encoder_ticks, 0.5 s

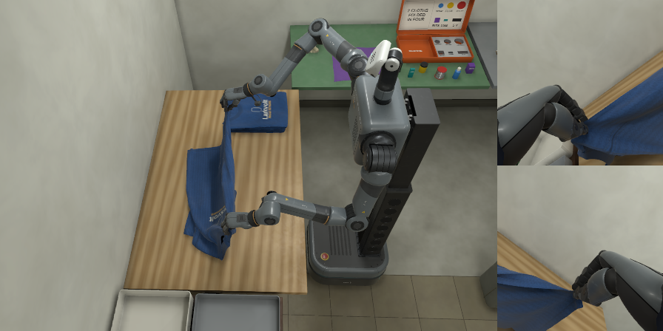R joints 69 79 -96 108 5 -36 104, 671 -252 315, 39 2 -92, 92 2 39, 0, tips 15 40 124, 24 50 125, 6 52 125, -13 47 121. L joints 4 17 0 105 10 -49 9, 628 330 230, 39 1 -92, -92 -2 -39, 0, tips 16 -38 125, 24 -54 125, 6 -52 127, -13 -48 121. Torso joints 815. Base. Camera 443 1104 1758, 6 -58 -81, -100 -4 -5
2838,2945,959,3271,2100,1641,3236,0,15,40,124,24,50,125,6,52,125,-13,47,121,2092,2239,2047,3241,2157,1495,2151,0,16,-38,125,24,-54,125,6,-52,127,-13,-48,121,815,0,0,2048

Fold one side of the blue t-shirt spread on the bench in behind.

2741,2985,937,3363,2058,1610,3250,0,21,71,110,22,32,116,6,42,120,-12,47,121,1990,2223,2035,3278,2150,1527,2140,0,21,-70,110,23,-35,117,6,-39,120,-13,-48,121,815,0,0,2048
